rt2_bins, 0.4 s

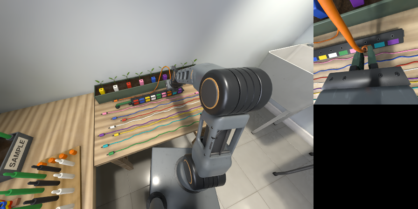R 546 81 94, 48 14 -86, 28 -96 0, 13. Base. Head 1 53. Camera 14 168 603, 60 1 -80, 2 -100 0

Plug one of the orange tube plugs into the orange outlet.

0 134 130 121 131 128 128 255 128 128 128 128 128
